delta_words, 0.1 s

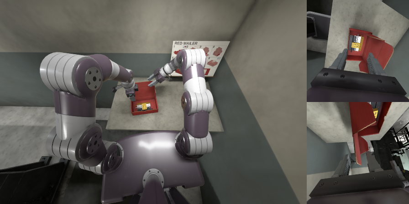R -31 600 536, -74 67 -7, 14 5 -99, 50. L -145 577 400, -3 99 17, -14 -17 98, 60. Base. Camera 862, -1 86 51, 100 1 0

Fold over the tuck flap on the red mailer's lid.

R left 5 down 5 near 1 tipaway 0 B500500500
